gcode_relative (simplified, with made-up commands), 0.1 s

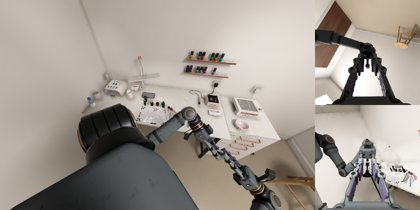R 434 21 1097, -19 90 38, 82 36 -44, 22. L 416 43 1083, 12 -87 -48, 82 36 -45, 25. Camera 97 67 1600, 37 56 -75, 83 -55 0

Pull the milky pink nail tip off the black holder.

T2 G91 G1 X0.0 Y0.0 Z0.0 A0.0 B0.0 C0.0 S15.7
